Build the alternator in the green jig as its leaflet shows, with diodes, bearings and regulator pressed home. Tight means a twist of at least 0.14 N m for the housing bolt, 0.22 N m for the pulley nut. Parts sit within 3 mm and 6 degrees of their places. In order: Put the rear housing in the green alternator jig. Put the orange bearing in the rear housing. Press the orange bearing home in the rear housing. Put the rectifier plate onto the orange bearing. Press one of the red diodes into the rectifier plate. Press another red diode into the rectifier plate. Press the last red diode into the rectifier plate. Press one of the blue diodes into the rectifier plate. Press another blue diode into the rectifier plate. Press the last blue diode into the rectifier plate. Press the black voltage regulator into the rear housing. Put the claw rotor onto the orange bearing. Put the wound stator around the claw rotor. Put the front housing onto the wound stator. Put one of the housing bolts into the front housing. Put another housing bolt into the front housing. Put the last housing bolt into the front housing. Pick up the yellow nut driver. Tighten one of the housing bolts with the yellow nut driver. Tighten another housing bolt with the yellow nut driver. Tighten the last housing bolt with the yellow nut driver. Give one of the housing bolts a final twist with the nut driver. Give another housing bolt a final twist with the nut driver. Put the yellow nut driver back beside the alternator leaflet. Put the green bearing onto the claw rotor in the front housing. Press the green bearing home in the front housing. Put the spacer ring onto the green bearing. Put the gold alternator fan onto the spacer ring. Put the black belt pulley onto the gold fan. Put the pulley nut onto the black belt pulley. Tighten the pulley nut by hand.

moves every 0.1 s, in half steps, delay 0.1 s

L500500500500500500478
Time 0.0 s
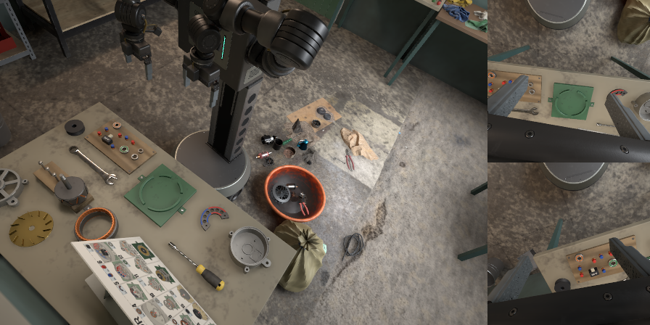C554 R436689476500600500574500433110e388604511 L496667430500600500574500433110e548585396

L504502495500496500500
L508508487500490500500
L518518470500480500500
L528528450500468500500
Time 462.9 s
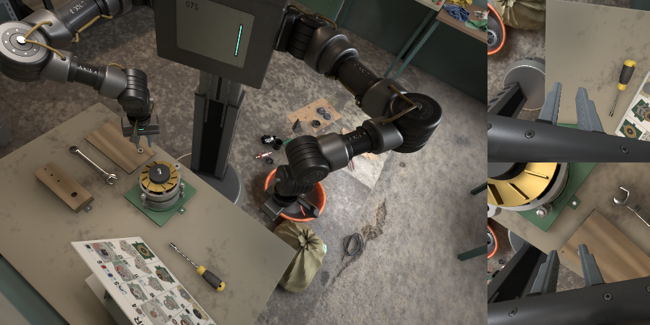C554 R449715411500600500404499473029e398620391 L556690337500600500431500428022e609597355

R468538551e472544526
R480540534
R490542517
R496544505
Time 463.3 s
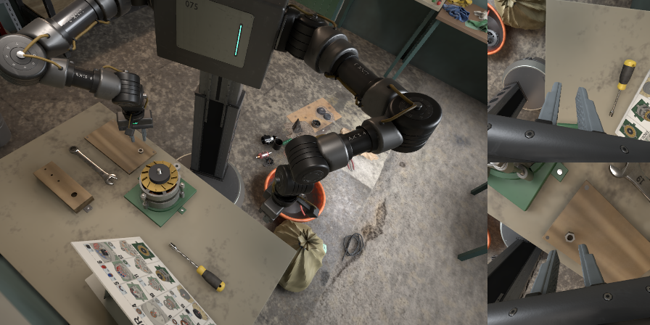C554 R443724420500600499404500472029e393630396 L556690337500600500431500428022e609597355

R500538500e483544525
R500528500e485542526
R498516501e489526518
Re494512509
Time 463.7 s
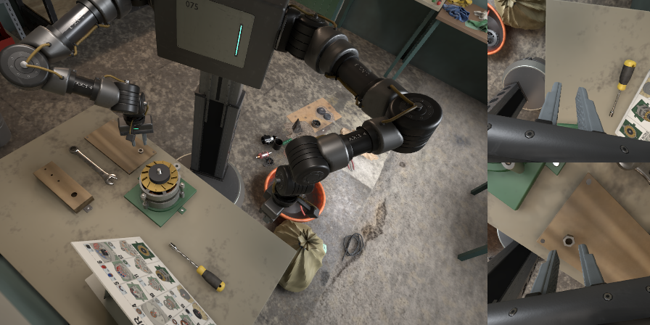C554 R443731421500600500404500472029e390637401 L556690337500600500431500428022e609597355

hold
hold
hold
R500506500
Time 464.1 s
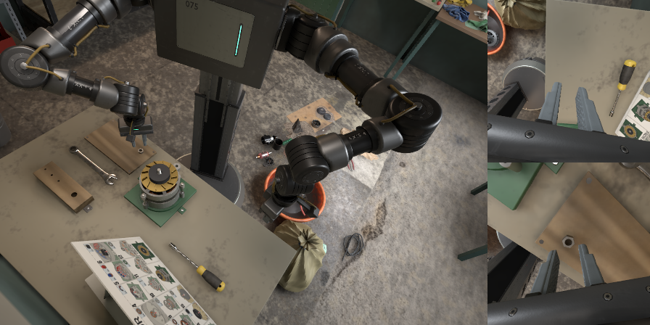C554 R443731421500600500404500472029e389638401 L556690337500600500431500428022e609597355

R500512500500498500500
R500524500
R500532500
R500532500502498499500
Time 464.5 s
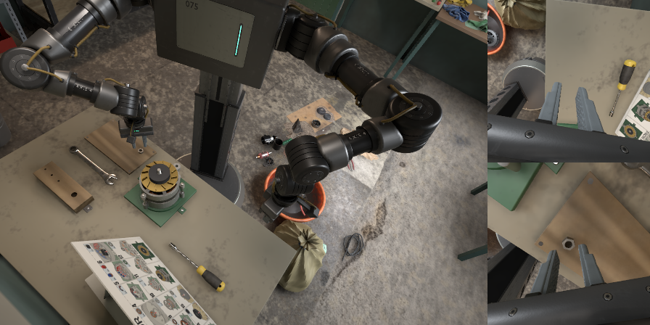C554 R443735421500600500404500471029e389641403 L556690337500600500431500428022e609597355

R500526500
R500522500500500500500
R501520502
R501516502
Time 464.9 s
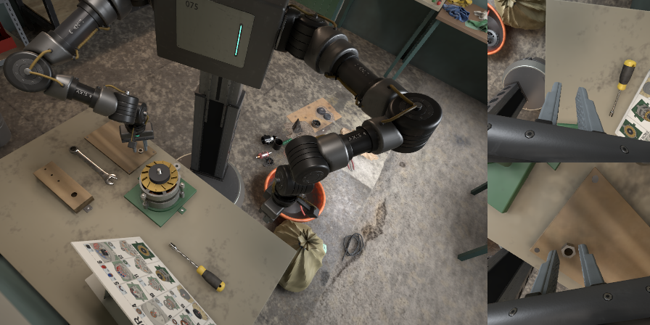C554 R443740420500600500404500471029e388645406 L556690337500600500431500428022e609597355

R500512500
hold
hold
hold
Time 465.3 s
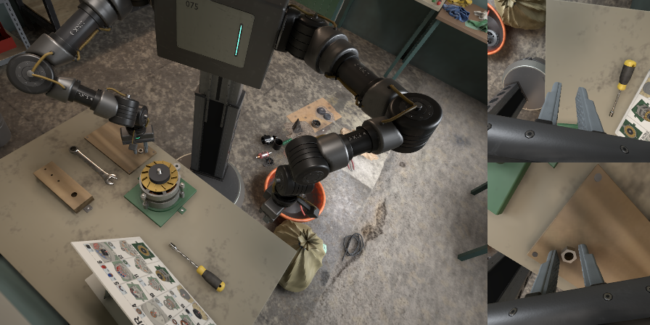C554 R443742420500600500404500471029e388646406 L556690337500600500431500428022e609597355

R500500500500500500471
hold
hold
hold
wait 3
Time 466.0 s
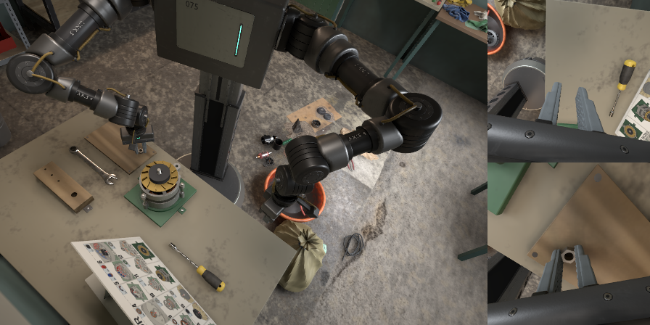C554 R443742420500600500404500471018e388646406 L556690337500600500431500428022e609597355

hold
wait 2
R501488502
R501474502
R500452500
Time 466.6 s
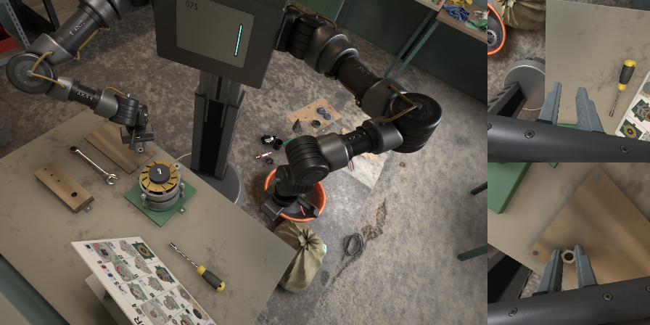C554 R443740421500600500404500471018e388645405 L556690337500600500431500428022e609597355

R499436498500498500500e508448470
R502430496500494500500
R505436494501486502500
R513448481501470502500
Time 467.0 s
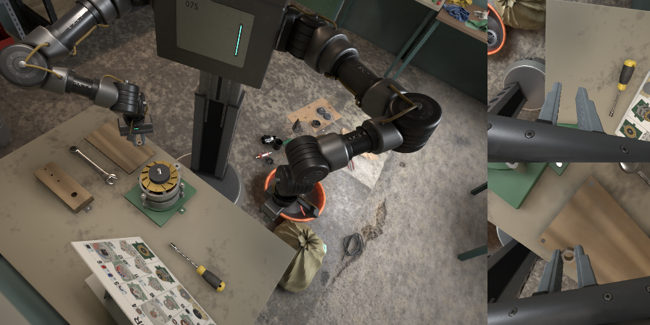C554 R444725419500600500407500463018e391634399 L556690337500600500431500428022e609597355

R519460469500452500500
R527462455500432500500
R533458446500416500500
R536456441500408500500e533446471
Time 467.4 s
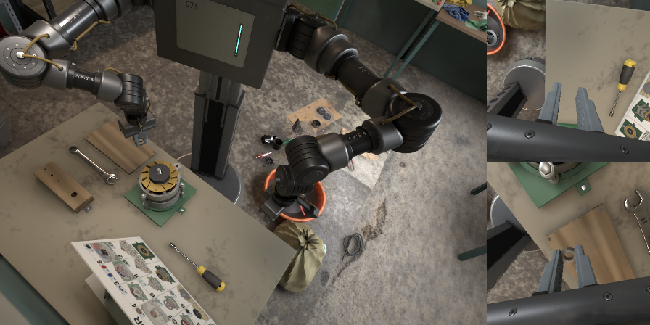C554 R449717410500600500437500423018e396625393 L556690337500600500431500428022e609597355

R536456441500408500500e533444474
R538456440500408500500
R537456443502408499500
R535456442500408500500
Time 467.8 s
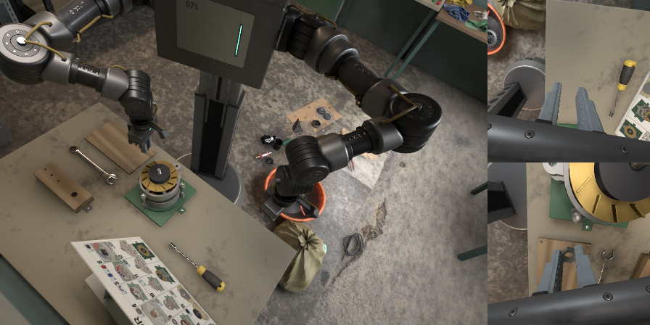C554 R456709399500600500489500401018e402614388 L556690337500600500431500428022e609597355

R536456441500406500500
R536456441500408500500
R536456441500408500500e535448487
R535458442499410498500
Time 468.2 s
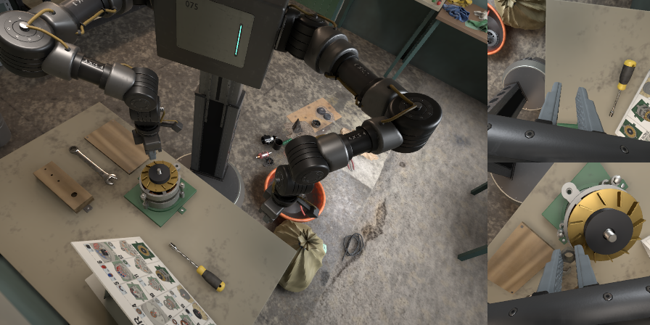C554 R465698385500600500560500420018e409605385 L556690337500600500431500428022e609597355

R533462446499414498500
R525472459500432500500
R518482470500450500500
R511496482500470500500
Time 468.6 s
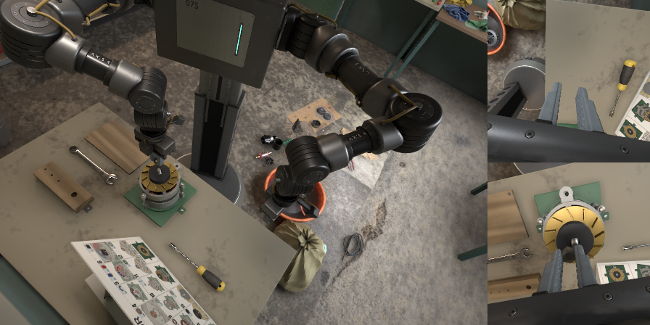C554 R469693377500600500589500453018e415598384 L556690337500600500431500428022e609597355

R506506491500486500500
R502510499
R500508500
hold
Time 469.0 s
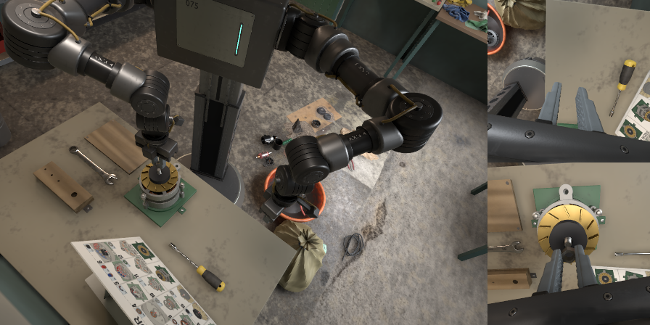C554 R470695377500600500590500457018e416599383 L556690337500600500431500428022e609597355

hold
hold
R498504501
R498512501
R498522501
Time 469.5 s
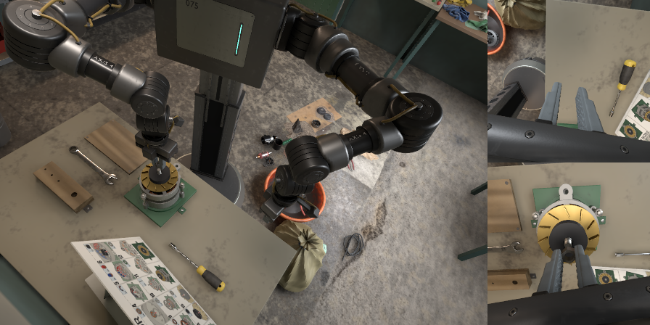C554 R470697377500600500590500456018e416600383 L556690337500600500431500428022e609597355

R500526503
R500522503
R500516500
R500512500
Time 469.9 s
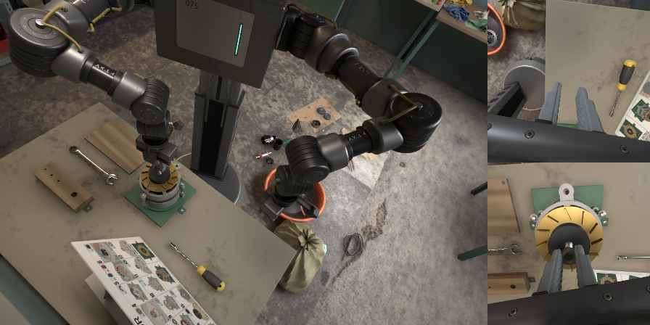C554 R470701377500600500590500456018e416603383 L556690337500600500431500428022e609597355

R500510503
R498512501
R500512500
R500510500
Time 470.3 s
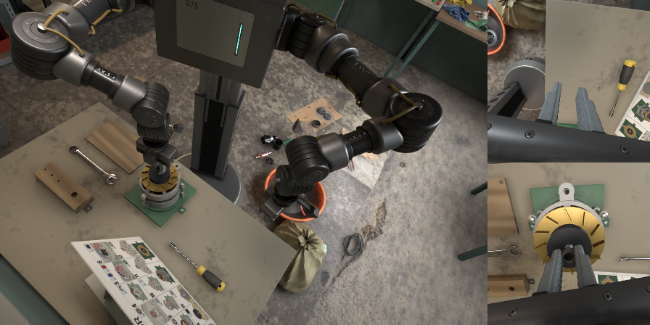C554 R470703377500600500590500456018e416605383 L556690337500600500431500428022e609597355

R500506500
hold
hold
R501504502500544500500
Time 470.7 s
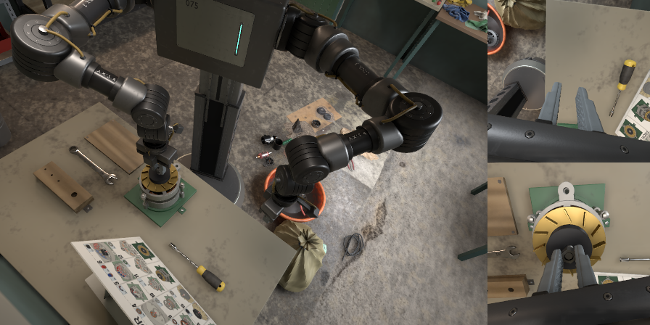C554 R470704377500600500590500456018e417606383 L556690337500600500431500428022e609597355

R501504502500590500500
R500502500499614498500
R500502500499616498500
R502502499500616500500e500502500
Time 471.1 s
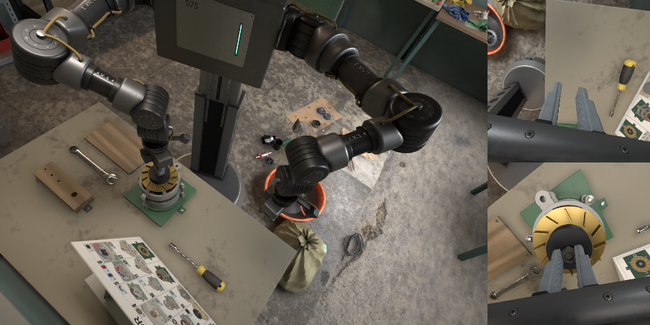C554 R470704377500600500540500408018e415610383 L556690337500600500431500428022e609597355

R502502499500618500500e506490498 Le500504500
R500502500500618500500
R500502500500616500500
R500502500499616498500e502496499
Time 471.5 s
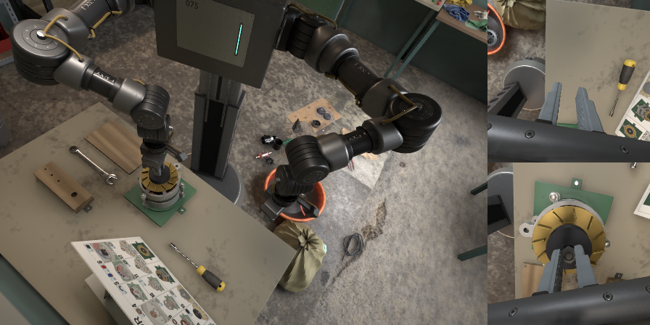C554 R470704377500600500459500409018e415610383 L556690337500600500431500428022e609597355

R500502500499616498500
R500502500500614500500e500504500
R500502500500616500500e500498500
R500502500500614500500e504492499 Le500502500
